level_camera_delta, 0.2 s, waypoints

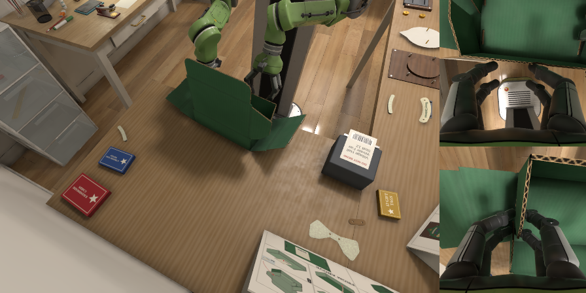R -83 637 583, -7 99 -12, 88 0 -47, 0, tips 19 -1 143, 18 14 148, -18 6 144, -18 -8 144. L 108 613 588, -19 93 -32, -86 0 51, 50, tips 18 33 146, 18 -33 147, -18 -32 146, -18 33 147. Base. Camera 1463, -5 85 52, 100 6 0

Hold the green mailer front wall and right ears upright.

R500501500500500500500t500507496i500489498m500487494r500513494 L500500500500500500501t500500501i500500500m500500500r500500500 B500500500
